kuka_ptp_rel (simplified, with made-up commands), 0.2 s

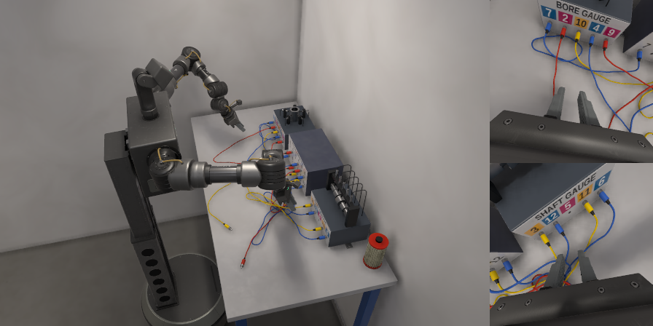R joints 96 24 -121 105 -69 -28 17, 576 -246 106, 42 -19 -89, -43 -90 -1, 26. L joints 98 60 -123 128 -47 -41 -36, 495 359 123, 54 -1 -84, -1 -100 0, 26. Torso joints 938. Base. Camera 133 -1316 1413, 16 72 -67, 97 -25 -4

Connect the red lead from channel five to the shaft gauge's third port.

R: PTP_REL {A1 0.13, A2 -0.98, A3 -1.72, A4 2.41, A5 -3.45, A6 0.87, A7 12.28}
L: PTP_REL {A1 -0.19, A2 -0.04, A3 0.00, A4 -0.19, A5 0.23, A6 -0.02, A7 -0.21}
SET_torso({t1 1.0})
